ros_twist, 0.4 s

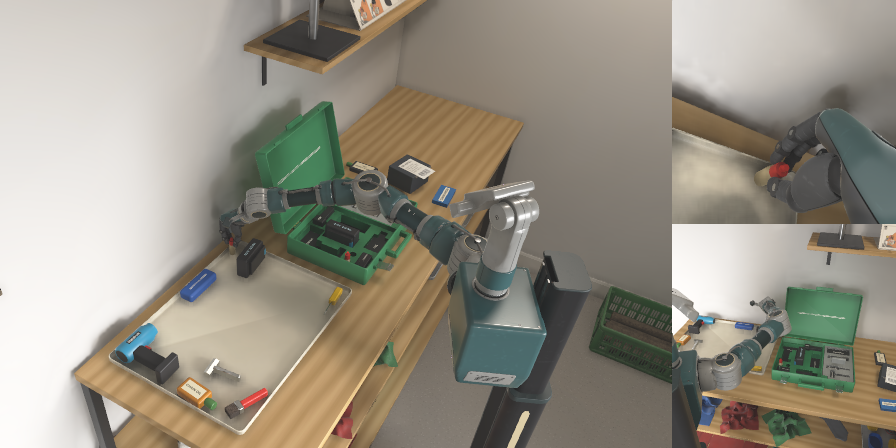R 716 -456 54, 0 0 -100, 80 -61 0, 11, tips 15 32 125, 24 59 126, 7 58 126, -10 41 66, -22 39 60. Base. Camera 384 950 1284, 1 -78 -62, -100 -7 7

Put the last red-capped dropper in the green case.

twist: {linear: {x: 0.000, y: 0.001, z: 0.009}, angular: {x: 0.00, y: 0.00, z: 0.00}}
gripper: {position: 0.000}
thumb: {thumb_x: 0.002, thumb_y: 0.018, thumb_z: -0.006}
index: {index_x: 0.000, index_y: -0.009, index_z: -0.004}
middle: {middle_x: -0.003, middle_y: -0.009, middle_z: -0.006}
ring: {ring_x: 0.000, ring_y: 0.000, ring_z: -0.009}
little: {little_x: 0.003, little_y: 0.002, little_z: -0.010}
cmd_vel: {linear: {x: 0.000, y: 0.000}, angular: {z: 0.000}}
